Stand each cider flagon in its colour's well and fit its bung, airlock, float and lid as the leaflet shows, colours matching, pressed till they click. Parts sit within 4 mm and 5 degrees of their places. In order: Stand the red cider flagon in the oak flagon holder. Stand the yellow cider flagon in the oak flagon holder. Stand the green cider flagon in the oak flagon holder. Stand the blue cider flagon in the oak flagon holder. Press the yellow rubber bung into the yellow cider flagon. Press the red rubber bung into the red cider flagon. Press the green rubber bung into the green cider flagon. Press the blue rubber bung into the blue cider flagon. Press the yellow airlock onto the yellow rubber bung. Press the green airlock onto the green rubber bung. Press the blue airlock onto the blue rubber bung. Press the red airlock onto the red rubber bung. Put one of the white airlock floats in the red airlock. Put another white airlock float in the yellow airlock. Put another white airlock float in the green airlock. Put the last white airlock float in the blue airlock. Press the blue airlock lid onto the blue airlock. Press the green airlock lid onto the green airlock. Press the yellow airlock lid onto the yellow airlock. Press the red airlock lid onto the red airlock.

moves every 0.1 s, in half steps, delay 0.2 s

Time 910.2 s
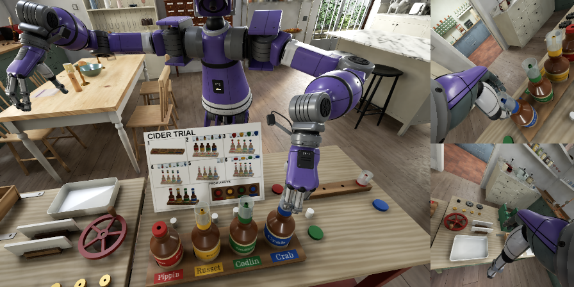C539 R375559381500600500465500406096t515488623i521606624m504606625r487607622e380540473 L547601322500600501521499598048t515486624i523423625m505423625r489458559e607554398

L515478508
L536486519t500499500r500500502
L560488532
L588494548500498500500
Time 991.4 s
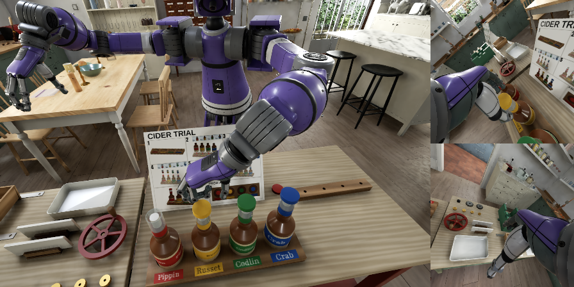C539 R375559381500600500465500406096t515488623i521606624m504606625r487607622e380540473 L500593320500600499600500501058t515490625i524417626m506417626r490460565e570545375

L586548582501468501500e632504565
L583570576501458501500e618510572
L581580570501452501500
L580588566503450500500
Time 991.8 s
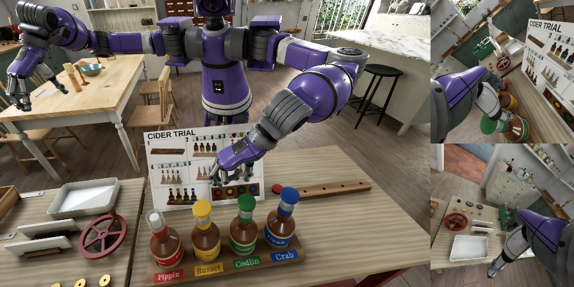C539 R375559381500600500465500406096t515488623i521606624m504606625r487607622e380541473 L517601336500600499598500522058t515490625i524417626m506417626r490460566e596546387

L578584561501454501500
L578582561501458501500
L584580565501462501500
L585574566500468500500
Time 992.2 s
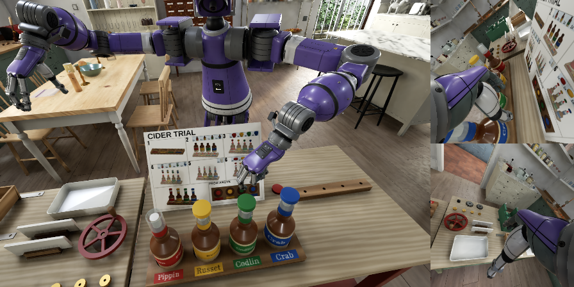C539 R375559381500600500465500406096t515488623i521606624m504606625r487607622e380541473 L534619350500600499585500553058t515490625i524417626m506417626r490460566e612549403

L585570566501474499500
L582568566501478499500
L574562560500484500500
L561558548500490500500
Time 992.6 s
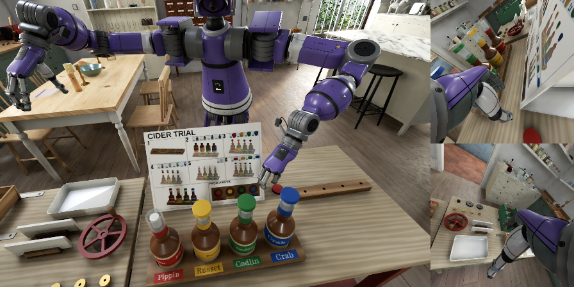C539 R375559381500600500465500406096t515488623i521606624m504606625r487607622e380541473 L552634364500600500572500570058t515490625i524417626m506417626r490460566e621548418

L545554535
L527546521
L511532509
L503518503
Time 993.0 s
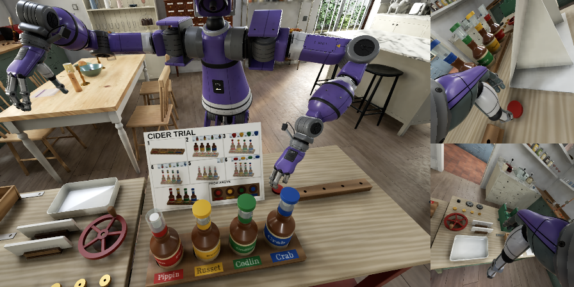C539 R375559381500600500465500406096t515488623i521606624m504606625r487607622e380541473 L562645372500600500569500573058t515490625i524417626m506417626r490460566e623548423

hold
hold
hold
L499508499
L499518499
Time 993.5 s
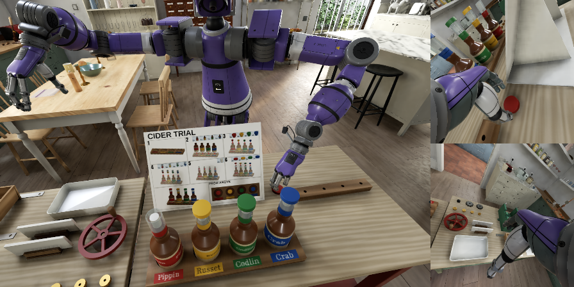C539 R375559381500600500465500406096t515488623i521606624m504606625r487607622e380541473 L562648372500600500569500573058t515490625i524417626m506417626r490460566e623549422

L500532500
L501538499
L500534500
L499526501t500498500i500503500m500503500
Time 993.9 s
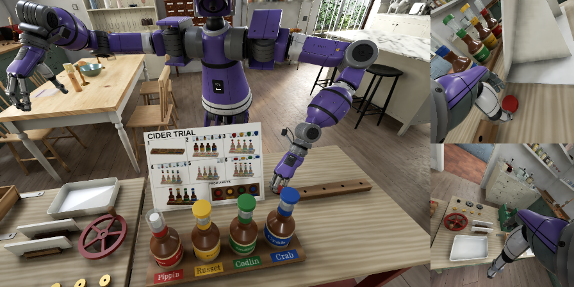C539 R375559381500600500465500406096t515488623i521606624m504606625r487607622e380541473 L562652372500600500569500573058t515490625i524417626m506417626r490460566e621552419

L500516500t500497500i500502500m500502500
L500510500t501491499i499504500m500504499r500500498
Lt500497500i500504500m500505500r500501500
Lt500496500i500505500m500505500r500500501
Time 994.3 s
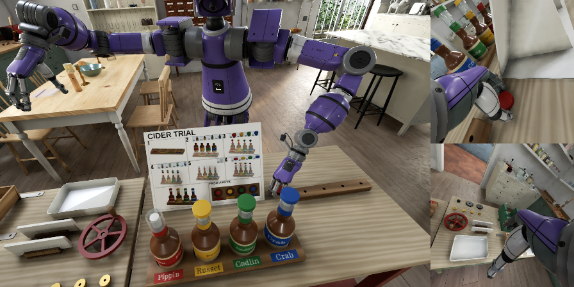C539 R375559381500600500465500406096t515488623i521606624m504606625r487607622e380541473 L562657372500600500569500573053t515488625i524419626m506419626r490460566e620554417

Lt500496500i500505500m500505500r500500501
Lt500496500i500505500m500505500
Lt500496500i500506500m500505500
Lt500501500i500503500m501500500
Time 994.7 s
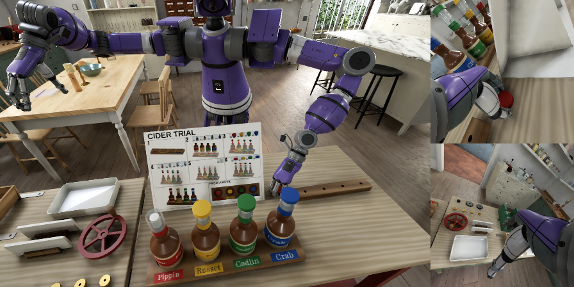C539 R375559381500600500465500406096t515488623i521606624m504606625r487607622e380541473 L562658372500600500569500573042t515482624i524425626m506425625r490460566e620554417

Lt500492499i499503499m500503499r500500499
Lt501483497i499506499m500506498r500500497
Lt502477495i499508498m499509497
L500498500t502480495i499509498m500510497r500500497
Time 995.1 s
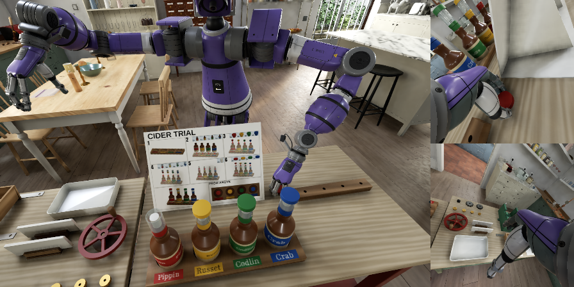C539 R375559381500600500465500406096t515488623i521606624m504606625r487607622e380541473 L562658372500600500569500573040t515482625i524427625m506427625r490460566e620554417

L500488500t502479495i499512497m500512496r500500497
L499474499500498500500r500500497
L498456494i499511498m500511497r500500497
L491442487
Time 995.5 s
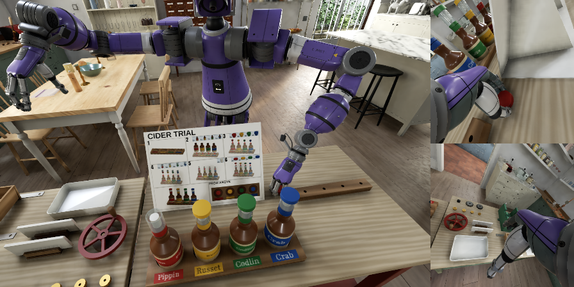C539 R375559381500600500465500406096t515488623i521606624m504606625r487607622e380541473 L562656372500600500568500573038t515480624i524428625m506427625r490460561e621553418

L479428473500498500500r500499497
L463420464
L447410456500498500500
L435408454r500499499
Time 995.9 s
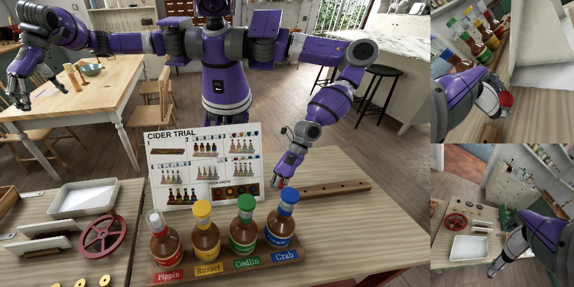C539 R375559381500600500465500406096t515488623i521606624m504606625r487607622e380541473 L559643368500600500567500574038t515480624i524428625m506427625r490459558e622548421

L421408453e477498453
L412412455e470492439
L406420458500502500500r500499499e459494430
L402428462e448496423
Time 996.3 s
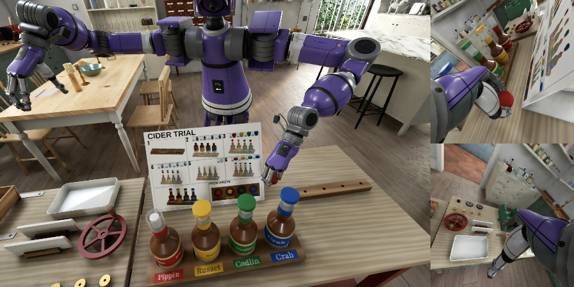C539 R375559381500600500465500406096t515488623i521606624m504606625r487607622e380541473 L544623358500600500567500574038t515480624i524428625m506427625r490458557e618547412

L396434461500504500500e440492420
L391438458e424488415
L391446455500504500500
L391452452
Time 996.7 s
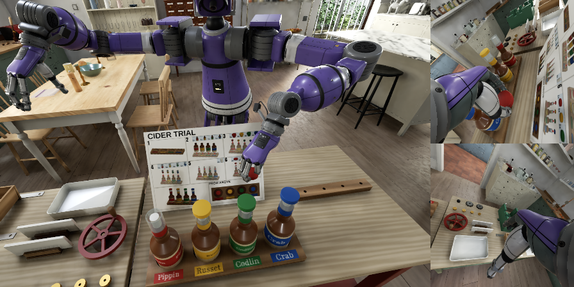C539 R375559381500600500465500406096t515488623i521606624m504606625r487607622e380541473 L523608350500600500569500573038t515480624i524428625m506427625r490457556e605546395

L387458445499502501500
L390466440499502501500
L392472433e390486448
L397476426e385486458
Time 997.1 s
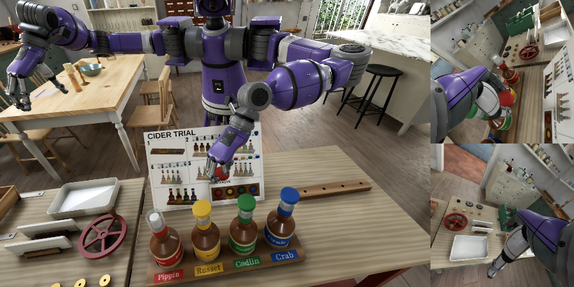C539 R375559381500600500465500406096t515488623i521606624m504606625r487607622e380540473 L500599339500600500570500572038t515480624i524428625m506427625r490457556e584543380

L403482420e383494467
L409488418499498501500e381502477
L424494423
L438496430497496500500
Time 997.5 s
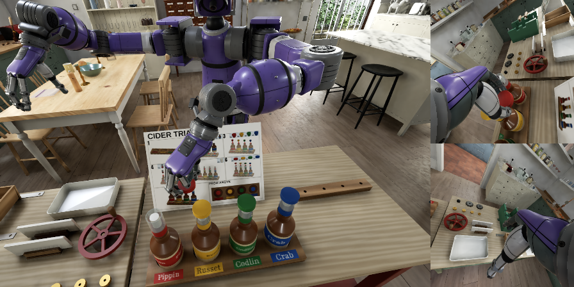C539 R375559381500600500465500406096t515488623i521606624m504606625r487607622e380540473 L478594324500600501570499571038t515480624i524428625m506427625r490457556e559542373

L462500448
L475504463
L490512480
L498516491
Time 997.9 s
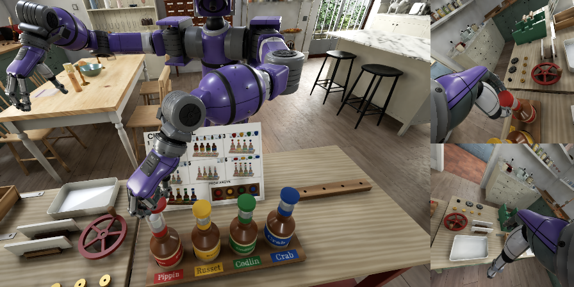C539 R375559381500600500465500406096t515488623i521606624m504606625r487607622e380540473 L466593311501600501569499572038t515480624i524428625m506427625r490457556e542543373

L503512497499498501500
hold
hold
L501506504482500500500
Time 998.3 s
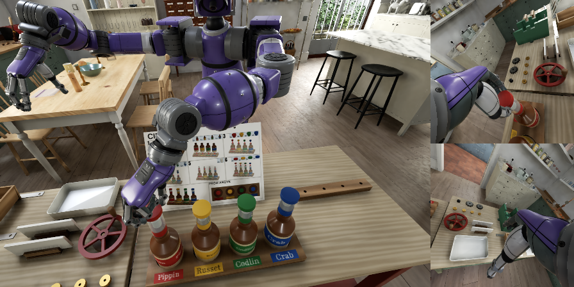C539 R375559381500600500465500406096t515488623i521606624m504606625r487607622e380540473 L465596309500600500568500573038t515480624i524428625m506427625r490457556e541545373

L502512509470500502500
L502514511476500503500
L501510504
L497508497503500500500
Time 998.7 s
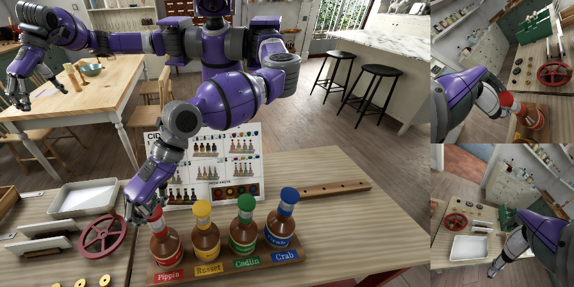C539 R375559381500600500465500406096t515488623i521606624m504606625r487607622e380540473 L466597310499599487568510572038t515480624i524428625m506427625r490457556e547545373

L496506490507500499500
L498504489516500497500
L501504492524500497500
L500506497519500497500
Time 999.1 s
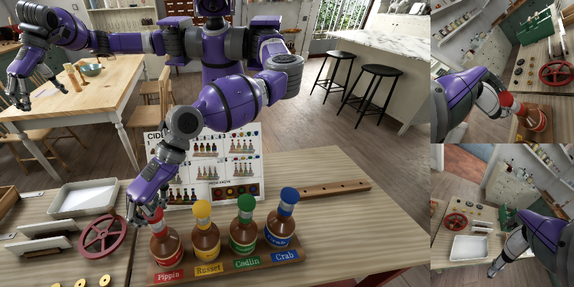C539 R375559381500600500465500406096t515488623i521606624m504606625r487607622e380540473 L465599309499599489568509573038t516480624i524428625m506427625r490457556e544546373

L500508500
hold
hold
L500500500
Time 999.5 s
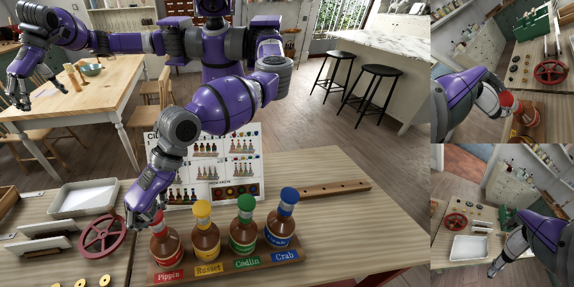C539 R375559381500600500465500406096t515488623i521606624m504606625r487607622e380540473 L465600309501600499568500573038t516480624i524428625m506427625r490457556e540547373

hold
Lt503475493i498513497m499513496
L500508500t504462486i497520494m499519493r500500501
L500514500t505459484i497522493m499521492e500500500
L500516500t504458484
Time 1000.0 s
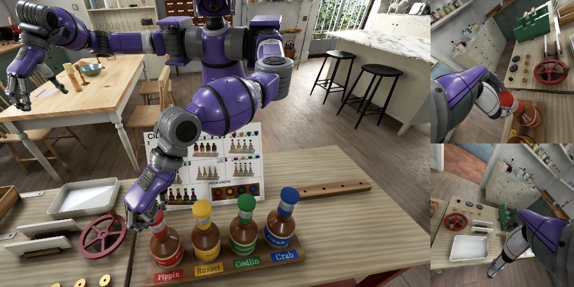C539 R375559381500600500465500406096t515488623i521606624m504606625r487607622e380540473 L465600309501600499568500573037t516480624i524428625m506428625r490457556e540547373

L500520500r500500499
hold
hold
L501510499
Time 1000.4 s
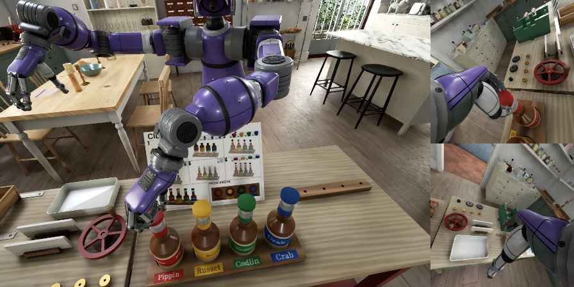C539 R375559382500600500465500406096t515488623i521606624m504606625r487607622e380541473 L465601309500600498568501573036t517480624i524429625m505429625r490457556e540546373

L501504499
L501498499
L501496499
L500496500
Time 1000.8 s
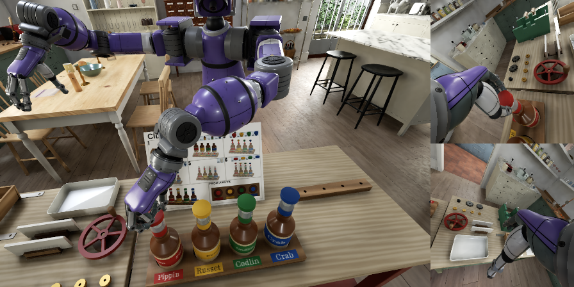C539 R375559381500600500465500406096t515488623i521606624m504606625r487607622e380541473 L465601309501600499568500573036t517480624i524429625m505429625r490457555e540546373

L500496500
hold
Lt503458483
Lt502467489i498516496m501515495
L500500500t500488498i499506499m500505499
L500502500t500501500i500499500m499500500
Lt500501500i500499500m499499500
Lt500501500i500498500m500498500
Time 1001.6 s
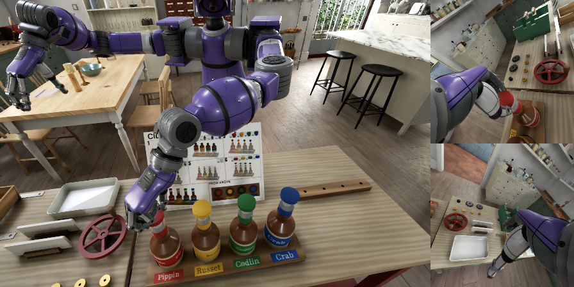C539 R375559381500600500465500406096t515488623i521606624m504606625r487607622e380541473 L465600309501600499568500573038t516481625i524428625m505428625r490457555e540546373

Lt500501500i500498500m500498500
L501500501t500506500i500495500m500495500r500501502
L501488501t499510499i500490500m501490500r500501505
L500472500t499502500i499497500m501497500r500501506
L503454503501496501500t499503500i499495500m501495500r500501506
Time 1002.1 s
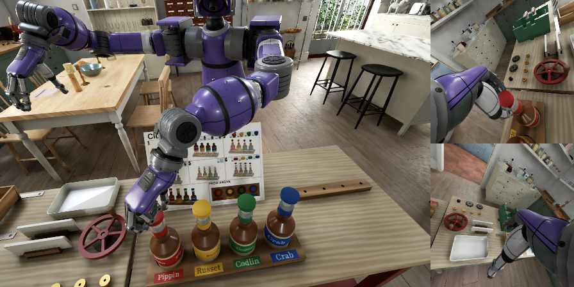C539 R375559381500600500465500406096t515488623i521606624m504606625r487607622e380541473 L466600309501600499568500573048t517486625i524423625m505423625r490458557e540546373

L506440510501490501500t499506500i500491500m501491500r500501505
L518430524500474500500i500492500m500491500r500501504
L534434539500462500500m500495500e551442500
L554434551501454501500e565438504
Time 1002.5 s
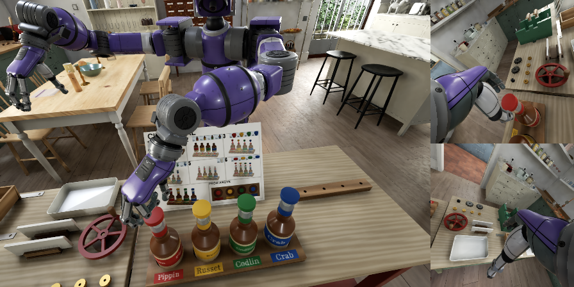C539 R375559381500600500465500406096t515488623i521606624m504606625r487607622e380541473 L466590311500600499564500577065t515493624i524413626m506413626r490459564e545539373

L567438558501452501500e569442508
L570466555503462500500
L561494545501476499500
L545514532501486499500
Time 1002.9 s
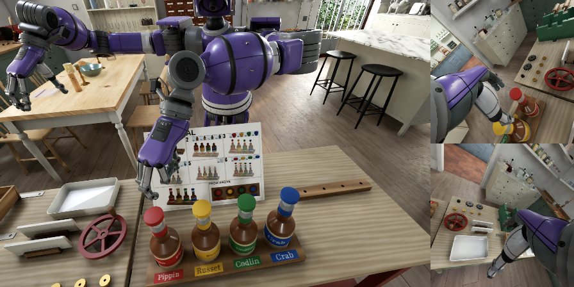C539 R375559381500600500465500406096t515488623i521606624m504606625r487607622e380541473 L478577321499600499536501593070t515496624i524411625m506411626r490460566e559528374

L526520520
L509516510
hold
L500502500501500499500
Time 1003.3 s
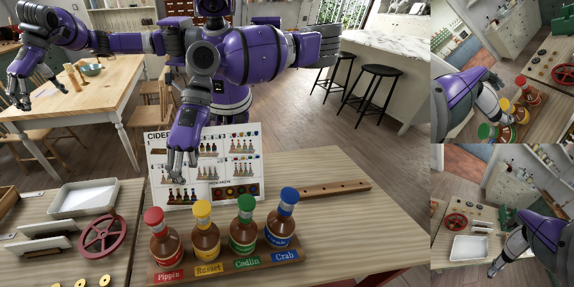C539 R375559381500600500465500406096t515488623i521606624m504606625r487607622e380541473 L486579327500600499528501596070t515496624i524411625m506411626r490460566e566529375

hold
hold
hold
hold
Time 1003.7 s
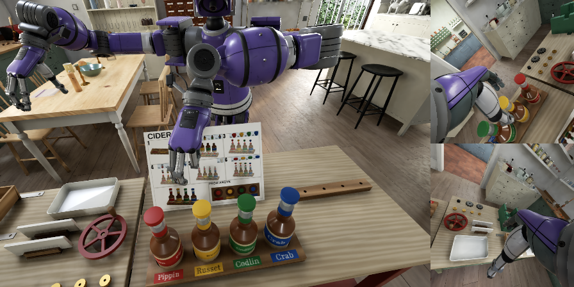C539 R375559381500600500465500406096t515488623i521606624m504606625r487607622e380541473 L486580327500600500528500596070t515496624i524411625m506411626r490460566e565529375

hold
hold
hold
hold
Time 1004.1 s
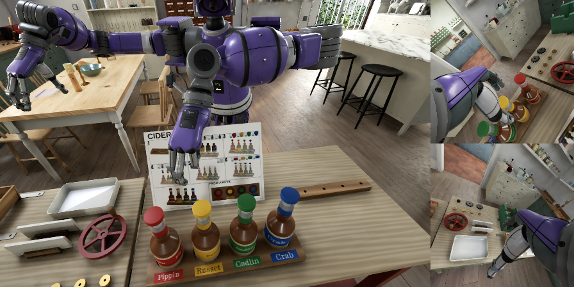C539 R375559381500600500465500406096t515488623i521606624m504606625r487607622e380541473 L486580327500600500528500596070t515496624i524411625m506411626r490460566e565529375

hold
hold
hold
hold
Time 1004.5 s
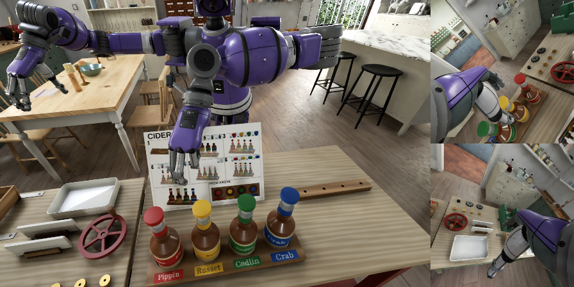C539 R375559381500600500465500406096t515488623i521606624m504606625r487607622e380541473 L486580327500600500528500596070t515496624i524411625m506411626r490460566e565529375

done
